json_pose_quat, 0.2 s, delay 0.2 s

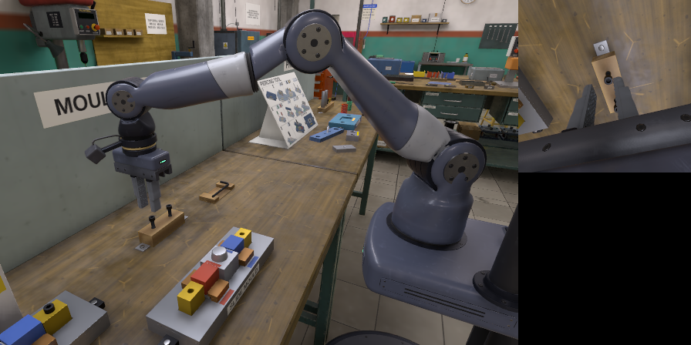R 607 284 96, -1 0 -100, 100 0 -1, 26. Base. Camera 147 692 423, 40 -82 -41, -90 -44 1
{"arm": {"position": [0.607, 0.284, 0.096], "rotation": [0.002, -0.706, -0.708, 0.004], "gripper": 0.026}, "base": [0.000, 0.000, 0.000]}

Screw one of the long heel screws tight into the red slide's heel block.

{"arm": {"position": [0.613, 0.281, 0.082], "rotation": [0.001, -0.707, -0.708, 0.004]}}
